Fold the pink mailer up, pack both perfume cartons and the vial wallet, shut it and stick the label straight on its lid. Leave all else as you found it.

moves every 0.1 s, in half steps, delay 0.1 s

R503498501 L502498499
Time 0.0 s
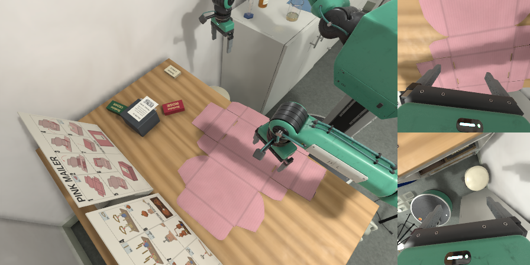C561 R520662461501600500446501584110e588590524 L552662317500600500446500584110e630619267

B499497506
B497489520
B495479538
B494472552
L502498504 B494468559
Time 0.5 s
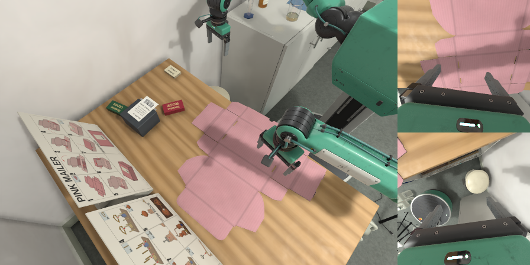C561 R511662452501600500438501578110e573590521 L558662312500600500437500578110e640619270

B494468559
B494472552
B496480537
B498491518
hold
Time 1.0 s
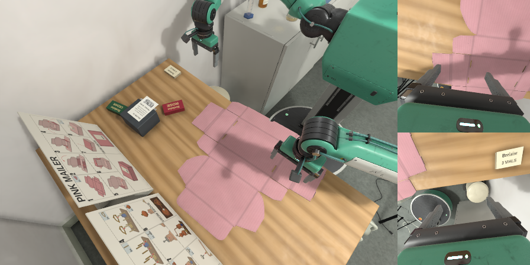C561 R500662436501600500426501567110e550590514 L568662306500600500426500567110e656619277

R505496497
hold
hold
hold
hold
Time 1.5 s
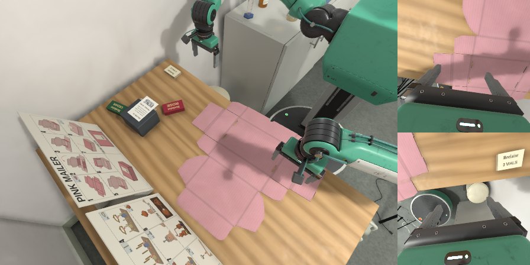C561 R500662436501600500426501567110e550590513 L569662305500600500426500567110e656619277

hold
hold
R503494501 L503494501
R503486501e496490497 L503486501e496488502
R503474501e495478498 L503474501e496476502
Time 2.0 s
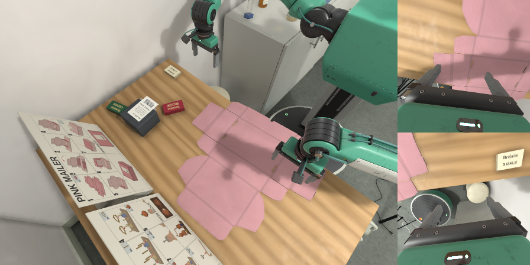C561 R500661436501600500426501567110e550589514 L569661305500600500426500567110e656618277

R503462501e495468498 L503462501e496466502
R503454501e496462497 L503456501e496460502
R503446501e498460496 L503448501e496456502
R503450501e497462499 L502450499e496458502
R504454500e495462498 L504454500e496458502
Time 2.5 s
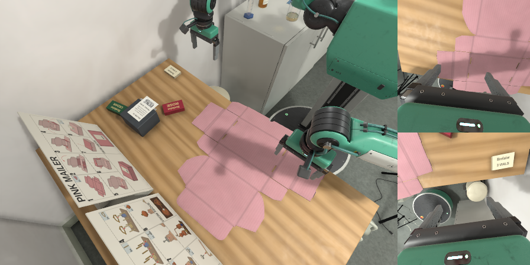C561 R500649436501600500426501567110e550578514 L569649305500600500426500567110e656607277

R504454500e495460498 L504454500e496458502
R503452501e496458497 L503454501e496456502
R503454501e496460497 L503454501e496458502
R503458501e496462497 L503458501e496460502
R503460501e495466498 L502460499e496462502
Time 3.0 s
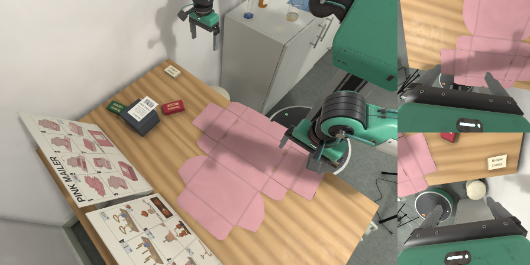C561 R500637436501600500426501567110e550566514 L569637306500600500426500567110e656595277

R503458501e495464498 L504460498e496462502
R504456500e496460497 L504456500e496460502
R504458500e496462497 L504458500e496462502
R504458500e495466498 L503458501e496462502
R503458501e495464498 L503460501e496460502
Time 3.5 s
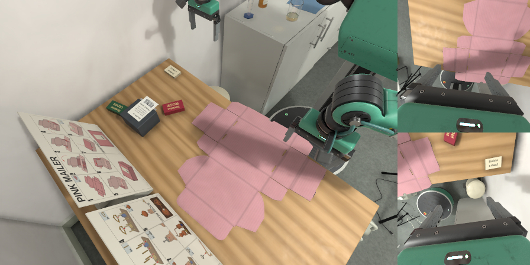C561 R500626436501600500426501567110e550556514 L569626305500600500426500567110e656584277

R503456501e496462497 L503458501e496458502
R503460501e496464497 L504460500e496464502
R503460501e495466498 L504460500e496464502
R503458501e495464498 L503458501e496460502
R504458500e495464498 L503458501e496460502
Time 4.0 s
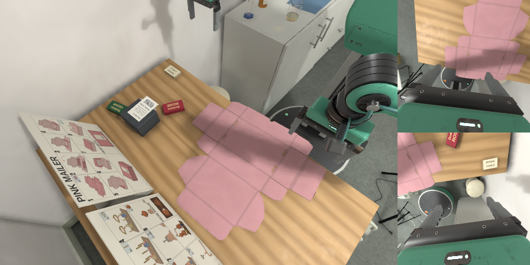C561 R500616436501600500426501567110e550545514 L569615305500600500426500567110e656573277

R505464502e495464498 L503464501e496464502
R504474500e494470496 L503474501e496472502
R503484501e494486496 L504486500e496484502
hold
L502498499
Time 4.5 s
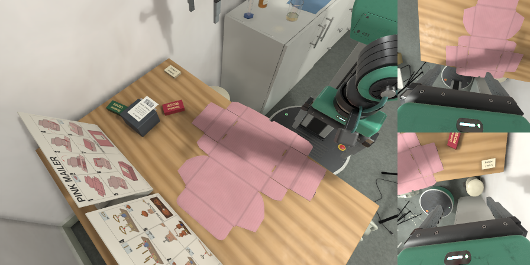C561 R500610436501600500426501567110e550538514 L569610305500600500426500567110e656567276

hold
hold
hold
R505526509504496503500 L490546521500498500500
R505558518507490505495 L476594541
R506590521510482506500 L470618551500498500500
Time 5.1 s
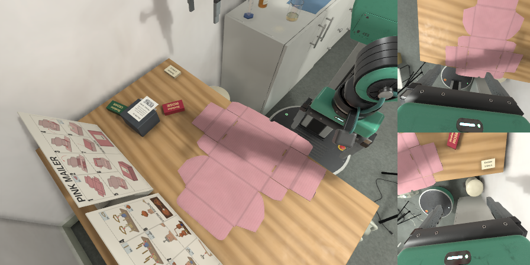C561 R501614437499600502425498566110e550539514 L567617308500600500425500566110e653573278

R513610520512474505495 L468614552501496502496e463560528
R525620514513466507500 L472614550501496502500e460554532
R535618507511460508495 L473612548498496501500
R545618495508454507500 L474614549498496501500
R549610482506450508495 L470612551501498502496
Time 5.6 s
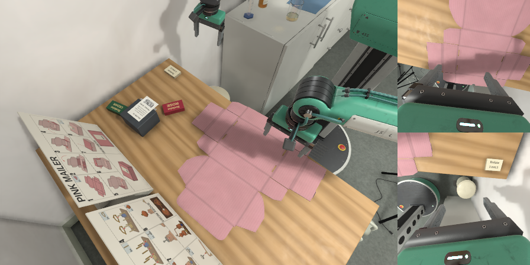C561 R506645441492599511409488540095e543550512 L558649322501600500423501564106e642589287

R558604468503446510500 L470614551501498502500
R563596457501444511495 L472604546501496502500e463556555
R568582440497444511500 L485564528
R571568428493444513495
R574552417489446514500 L504498500
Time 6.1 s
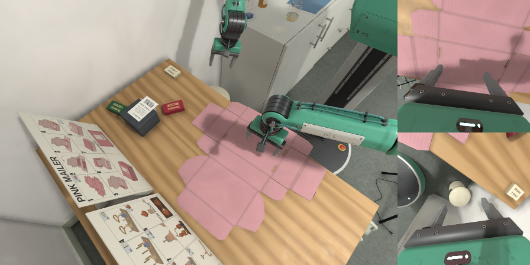C561 R522672429479598504403479491080e538581511 L551673332500600500422500562102e636600297

R574538408488446515495 L504496498498500501497
R573522402487448518500
R572508398485452519495 L501496502500500500500
R574492395481454521500 L503496501
R576482394481454521495
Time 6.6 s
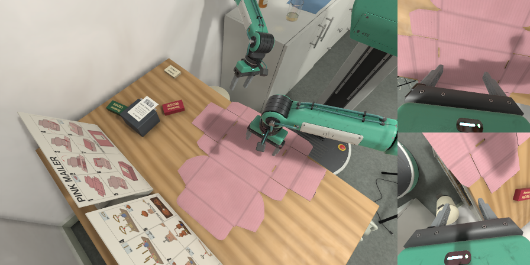C561 R541679403468592479422461451070e543615504 L551673332500600500422500562099e636600297

R577472396481454523500
R574466404481458521495
R547476442488474513500
R517490480496490505500
R504498498498498501500
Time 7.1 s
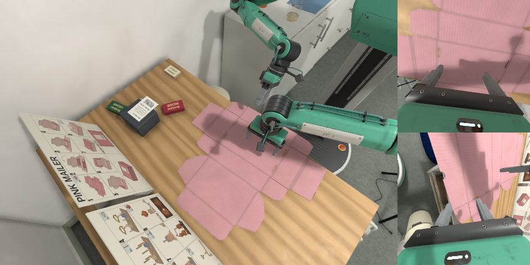C561 R557673381465582455449443435060e546630493 L551673332500600500422500562099e636600297

hold
hold
hold
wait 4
L504498500
R504498500 L504496500
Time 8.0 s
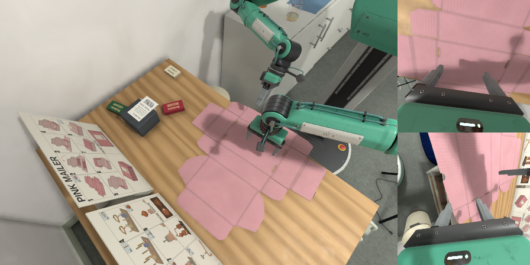C561 R557673381465582455449443436060e546630494 L551673332500600500422500562099e636600297

L504496500
hold
hold
R501534506 L502536499
R498570510 L503570496
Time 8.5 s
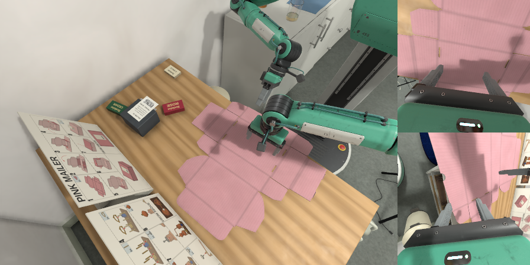C561 R557676381465582455449443436060e547631494 L551675332500600500422500562099e636602298

R497584511 L503578496
R494574505 L501562497
R486548489 L502546499e496522518
R480520474 L502532499e496512513
R483486475 L502516499
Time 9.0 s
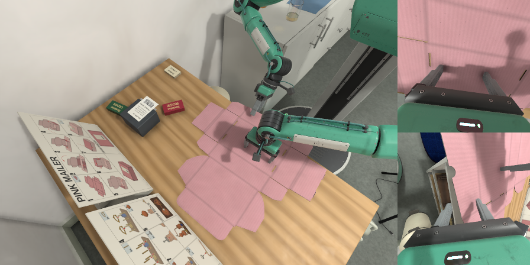C561 R554692380465582455450442436060e550634494 L551690331500600500422500562099e636609302

R491462487500498500497
R491452487504498498500
R486458480508500494480
R482472473518502486500
R480488470524500481487
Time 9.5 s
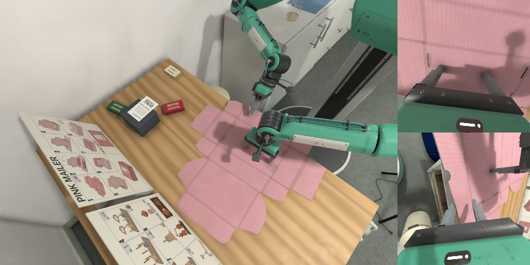C561 R551684376470587461447451431040e545633487 L551690331500600499421500562099e635609302

R481498472528500479500
R485506476529500478494
R491512482528500477500
R492516488528502477495
R493520490529502478500
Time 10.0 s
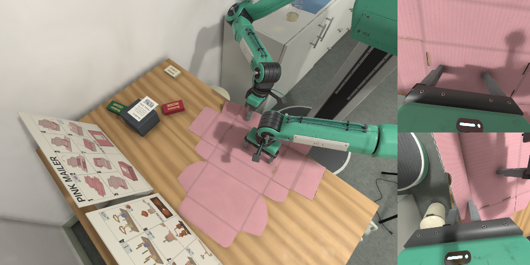C561 R547686372490598486440483422022e540636471 L551690331500600499421500562098e635609302

R495520491529500478492
R498518496520500486492
R503522501510502493490
R505520504505502497490
R505516504505502497490
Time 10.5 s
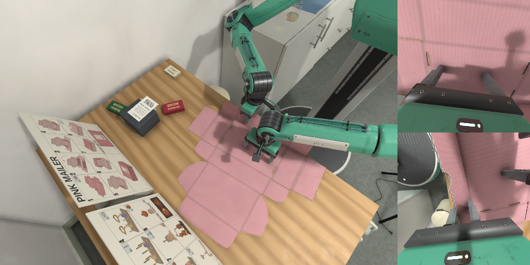C561 R546686369498600497440497420020e539637463 L551690331500600499421500562098e635609302

R506518508506502495490
R506518508506502495490
R509518509506502495491
R510518511506502495491
R510518511506502495491
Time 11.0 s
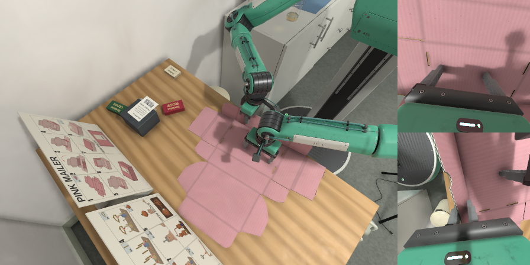C561 R546686369498600497440496420017e539637464 L551690331500600499421500562098e635609302

hold
R508518512508502494492
R508518512508502494492
R508518512508502494493
R508516512508502494510
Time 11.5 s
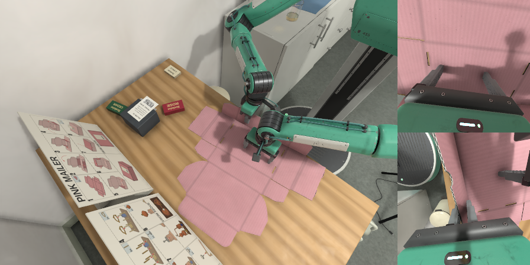C561 R546686369497600496440495420014e539637464 L551690331500600500421500562098e635609302

R499510507508496494508
R486490494505490497500
R484494490504492498500
R489502488502496499496
R492508488
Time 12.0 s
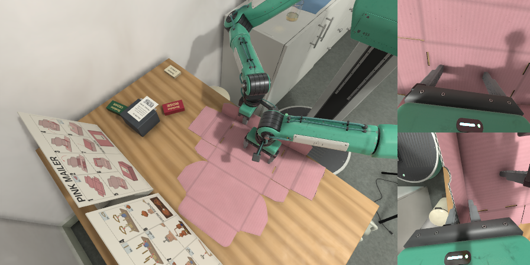C561 R544687369500600499444499417020e538636462 L551690331500600499421500562098e635609302

R495510489502500499496
R497508495
R502504499
hold
R503500501
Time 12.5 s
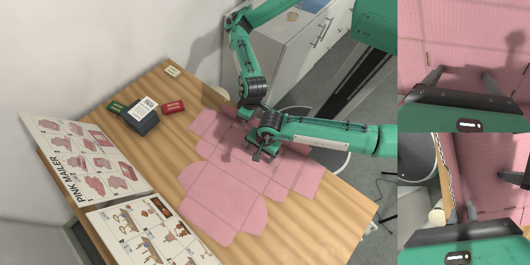C561 R543688367500600500444500417017e538637460 L551690331500600499421500562098e635609302

R502500499500500500483
hold
R503500501
hold
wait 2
L504472494503496501500
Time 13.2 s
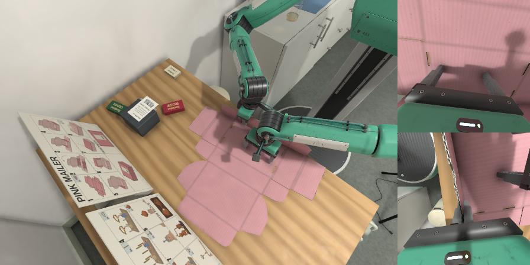C561 R543688367500600499444499417003e538637461 L551690331500600500421500562099e635609302

L502434486504492503500
L499418467507492510500
R505500504 L501434453514494518496e544478446
R519500520502502499500 L504458428524498530500e575496431
R532500536502504499500 L506478411532502540491
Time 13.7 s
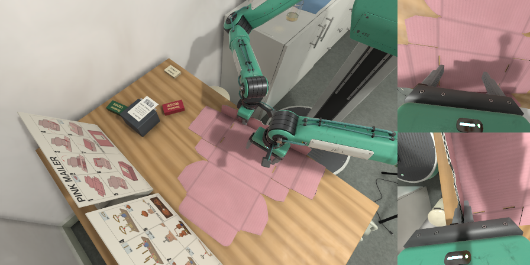C561 R544688369499600499444499417003e538637462 L550675321486599510419483557095e646604289

R539500545502506499500 L510486401535502547500
R539500545502506499500 L510486401535502547490
R537500546502506499500 L509486399533502548500
R533498544501504497500 L509486399533502548490
R521494528496502493500 L511484398533502548500
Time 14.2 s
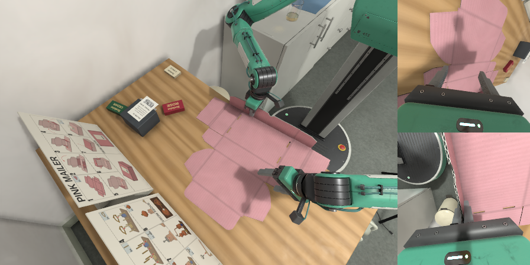C561 R553688381500600499440499420003e540635474 L552671293448576540439435545066e673618279

R507486510494502488500 L510486401533504546490
R499482503492502484500 L507502418528502537500
R499482503490500485500 L502520443522502529494
R499490503 L498546474511502517500
L495560498504500507500
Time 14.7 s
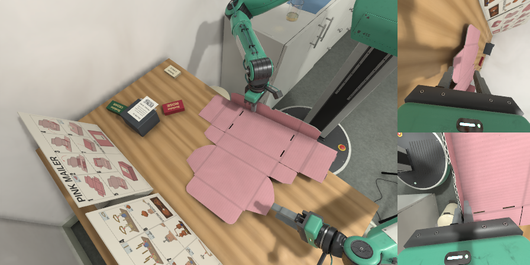C561 R554685382509599492439499421003e540632479 L554674274430546555464411528050e673629286

L496544506
L500514504
hold
hold
hold
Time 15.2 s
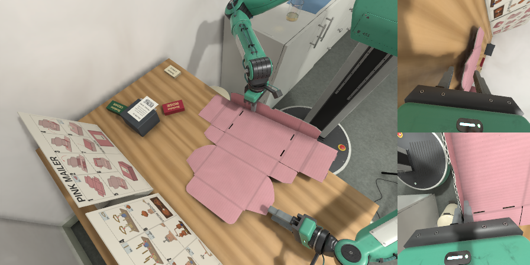C561 R553685382509599492439499421003e540632479 L553680274430545555465411528050e670631289

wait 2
L483500515
L464500530
R503498501 L455498539e454490519
L459498534e459488516
L479494520
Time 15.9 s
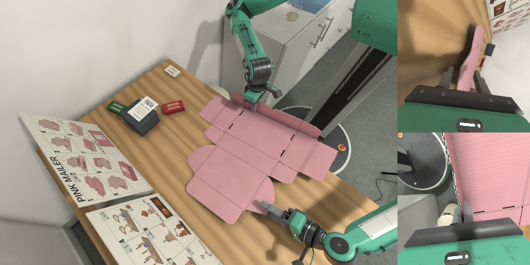C561 R553685382509599492439499421003e540632479 L545681280430545555465411528050e662630292

L498494505501500502475
L509492495502500504500
L509494495
R503500501499500498500 L506494499501500502500
hold
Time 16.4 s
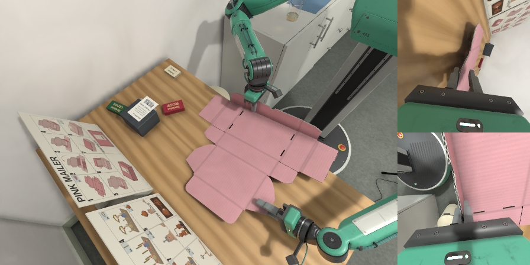C561 R554685382509599492439499421003e540632479 L544680281429544556466410527025e663630292

hold
R503498501 L503498501500500500475
hold
hold
hold
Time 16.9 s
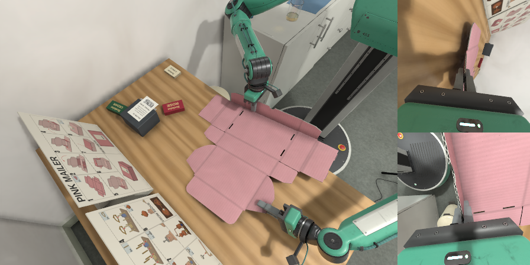C561 R554685382509599492439499421003e540632480 L544679281429543556466410527002e663630292

hold
hold
R504504500504500503500 L510484506490502516500
R504508498507500505500 L515470512481504532500
R505510497506500508500 L520462517478506540500
R504510495507502510500 L519460520478508540500
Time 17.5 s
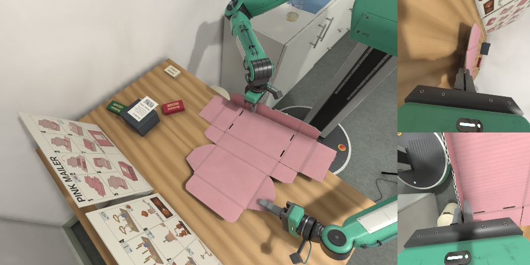C561 R554686382507600495440500420003e540633477 L546676282423537552480409536002e672636292

R501510497507502510500 L518462522478508540500
R500508496505502509500 L519464524478508540500
R500504496502502508500 L517464525478510540500
L518462527478510540500e517526520
L521460532482518540500e505518518
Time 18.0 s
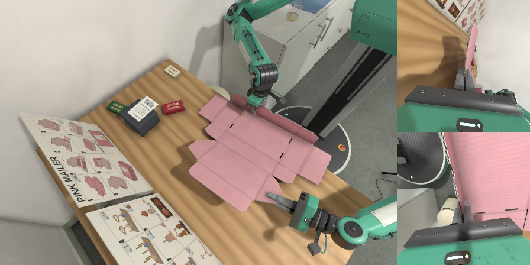C561 R554689382499600500440500420003e540635474 L550666286415518550515418555002e682645296

L523460536487524540500
L524460539487530540500
L526460543488534538500
R500498496 L531460547491538531500
L535462552492542524500
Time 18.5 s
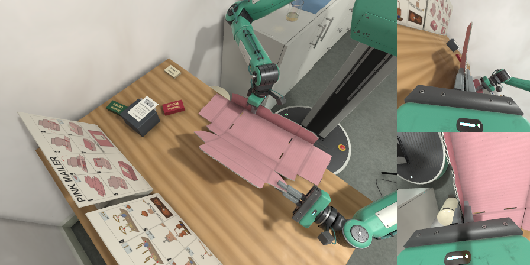C561 R554688382500600500440500420003e540635474 L556656294425497567554439558002e679647300

L539464559495544516500
L543468561498544510500
L542482560502530504500e501496497
L538500552506514499500e523514506
L538514552507508496500e534526514
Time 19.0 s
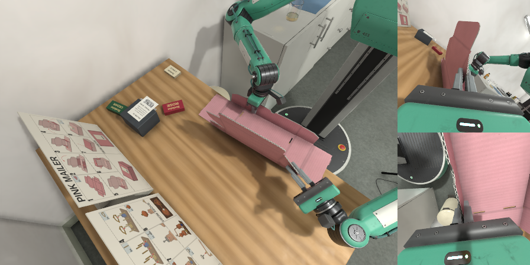C561 R554688382500600500440500420003e540635474 L566648307448491585576450542007e680647299

L536520549508506494500e533528517
L525518532506504495500
hold
hold
hold
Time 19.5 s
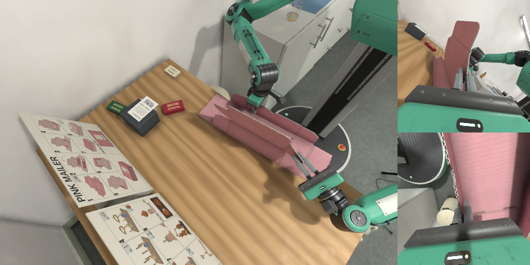C561 R554688382500600500440500420003e540635474 L571650314448489585576447539006e686651302

L510510511497486495500
L516516519492470493500
L521518523489462492500
L521516523490462494500
L521516523491462496500
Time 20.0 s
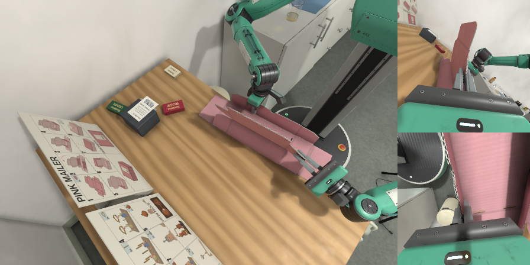C561 R554688382500600500440499420003e540635474 L573653317430497572563449559004e703657305

L519514524491464496500e570510518
L517514525489466497500
L518518527488468495500
L519522528491472496500
L519530528491476496500
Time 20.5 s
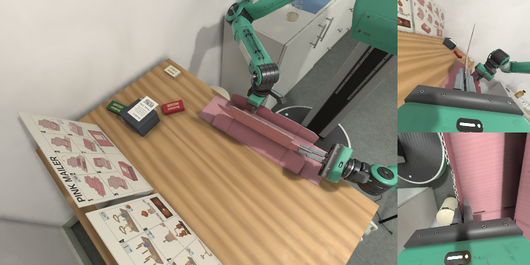C561 R554688382499600500440499420003e540635474 L577654321411506545539458582003e719657308

L517538525493482495500
L516538523495486496500
L513532516497492495500
hold
hold
